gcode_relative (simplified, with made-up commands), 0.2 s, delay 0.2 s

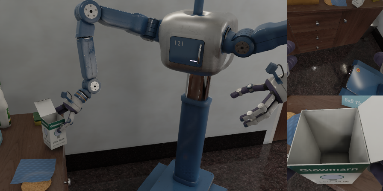R 592 -399 102, 79 -21 -57, -26 -96 0, 66, tips 0 -47 146, 12 36 146, -12 36 146. L 523 308 361, 27 -75 -61, -89 -43 14, 113, tips 0 66 146, 12 -64 147, -12 -64 147. Camera 1254 378 677, -81 -43 -40, -49 87 4

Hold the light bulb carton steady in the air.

T1 G91 G1 X10.9 Y42.6 Z22.9 A2.3 B-3.9 C11.6 S51.2
T2 G91 G1 X15.0 Y-36.4 Z-25.4 A-0.1 B0.5 C-3.4 S97.2
T2 M100 (thumb) 0.0 -1.5 0.8
T2 M100 (index) 0.0 3.9 0.7
T2 M100 (middle) 0.0 3.9 0.7
